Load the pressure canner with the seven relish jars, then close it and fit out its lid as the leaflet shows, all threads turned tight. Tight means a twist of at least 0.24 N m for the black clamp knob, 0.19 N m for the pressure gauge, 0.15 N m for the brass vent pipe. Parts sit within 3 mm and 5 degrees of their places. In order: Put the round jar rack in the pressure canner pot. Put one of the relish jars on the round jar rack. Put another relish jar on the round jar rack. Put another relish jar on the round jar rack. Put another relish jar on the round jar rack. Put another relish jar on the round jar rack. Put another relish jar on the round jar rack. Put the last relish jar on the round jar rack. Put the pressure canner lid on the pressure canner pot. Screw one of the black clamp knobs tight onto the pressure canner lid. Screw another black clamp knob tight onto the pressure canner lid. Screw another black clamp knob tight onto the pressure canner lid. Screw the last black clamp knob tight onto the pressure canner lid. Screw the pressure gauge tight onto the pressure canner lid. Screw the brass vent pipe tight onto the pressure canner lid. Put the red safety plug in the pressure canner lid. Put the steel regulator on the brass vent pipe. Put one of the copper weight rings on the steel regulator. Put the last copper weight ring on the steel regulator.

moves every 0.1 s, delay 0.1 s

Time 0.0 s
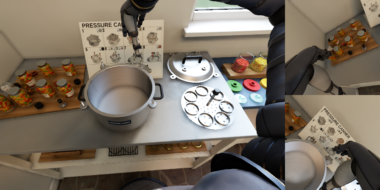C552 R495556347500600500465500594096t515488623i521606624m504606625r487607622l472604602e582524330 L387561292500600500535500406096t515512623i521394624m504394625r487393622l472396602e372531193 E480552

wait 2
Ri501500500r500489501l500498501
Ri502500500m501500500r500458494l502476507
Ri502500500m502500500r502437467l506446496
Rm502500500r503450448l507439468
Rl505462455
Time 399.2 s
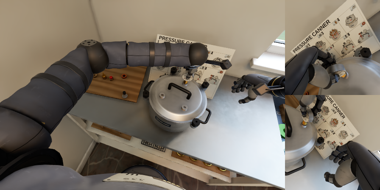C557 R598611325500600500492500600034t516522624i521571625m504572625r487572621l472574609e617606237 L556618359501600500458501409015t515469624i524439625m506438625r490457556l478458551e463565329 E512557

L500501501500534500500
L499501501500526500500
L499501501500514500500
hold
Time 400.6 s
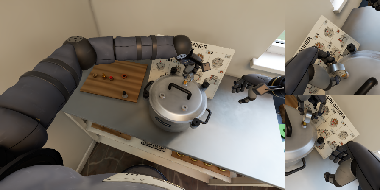C557 R598611325500600500492500600034t516522624i521571625m504572625r487572621l472574609e617606237 L556619359501600500422501437035t516478625i524428626m506428625r490458558l478459552e457565330 E512557

Lr500503504l500501503
Lr500502504l500499504
Lm500499500r500502504l501501504
Lr500500502l501501504
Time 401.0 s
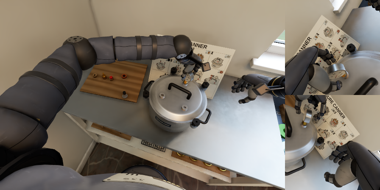C557 R598611325500600500492500600034t516522624i521571625m504572625r487572621l472574609e617606237 L556619359501600500422501437051t515487624i524420626m506420625r490460563l478460556e457565330 E512557

L500499500r500500502
hold
L501498501r500500502
L501498502
L502498502
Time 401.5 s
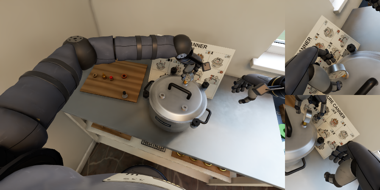C557 R598611325500600500492500600034t516522624i521571625m504572625r487572621l472574609e617606237 L557618359501600500422501437052t515487624i524420626m506420625r490460566l479461560e458564330 E512557

L502498502
L502497501500500501500
L501497501
L500498505500499500500
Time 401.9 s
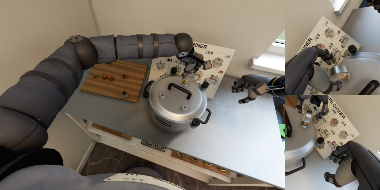C557 R598611325500600500492500600034t516522624i521571625m504572625r487572621l472574609e617606237 L557617360500600500422500437052t515487624i524420626m506420625r490460566l479461560e459564330 E512557

L497500511500497500500
L496500516500496500500
L499500517500495500500
L505500517500495500500
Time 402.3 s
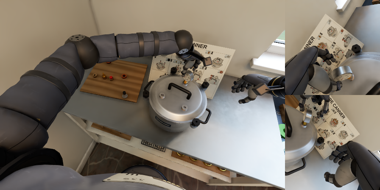C557 R598611325500600500492500600034t516522624i521571625m504572625r487572621l472574609e617606237 L557617364500600500425500434052t515487624i524420626m506420625r490460566l479461560e459564330 E512557

L510500514500496500500
L514500511501496500500t500497500
L516500506501496500500t500496500
L517500501500496500500t501495500
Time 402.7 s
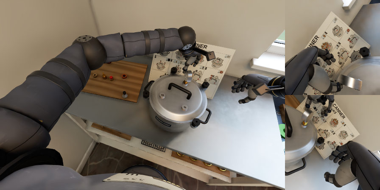C557 R598611325500600500492500600034t516522624i521571625m504572625r487572621l472574609e617606237 L560617370500600500429500430055t514490624i524420626m506420625r490460566l479461560e466564329 E512557

L516500495500495500500e517496496
L514500490500495500500t503496500
L510500485500495500500t504497500
L505500482500496500500t504499500
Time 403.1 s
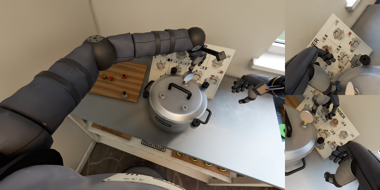C557 R598611325500600500492500600034t516522624i521571625m504572625r487572621l472574609e617606237 L567617369500600500434500425049t513484624i524420626m506420625r490460566l479461560e473562327 E512557

L500501481500496500500t504502500
L493501483500495500500t503504500
L488501485500495500500t502506500
L484501489500496500500t500507501
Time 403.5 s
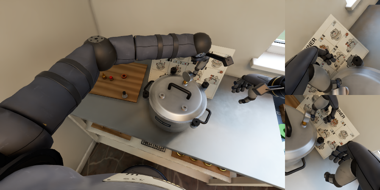C557 R598611325500600500492500600034t516522624i521571625m504572625r487572621l472574609e617606237 L566617362500600500440500420046t517481624i524420626m506420625r490460566l479461560e470563328 E512557

L482501494500496500500t499507501
L481500500500495500500t497506500
L481500505500495500500t496504500
L483500510500496500500e488496503
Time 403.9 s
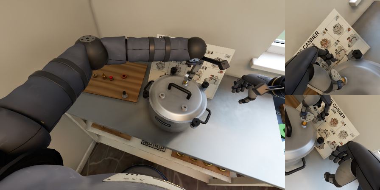C557 R598611325500600500492500600034t516522624i521571625m504572625r487572621l472574609e617606237 L560617360500600500444500417052t519487625i524420626m506420625r490460566l479461560e465563329 E512557

L487500514500496500500t495501500
L491500517500496500500
L497500518500496500500t496497499
L502500518500496500500
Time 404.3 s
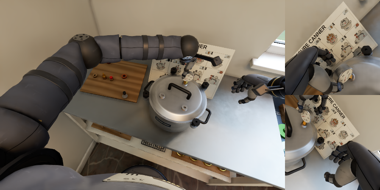C557 R598611325500600500492500600034t516522624i521571625m504572625r487572621l472574609e617606237 L555618365500600500450500414056t516491625i524420626m506420625r490460566l479461560e462563330 E512557

L508500516500496500500t498495500
L512500512500496500500t499495500
L515500508500496500500t500494500
L513500504500497500500t502494500
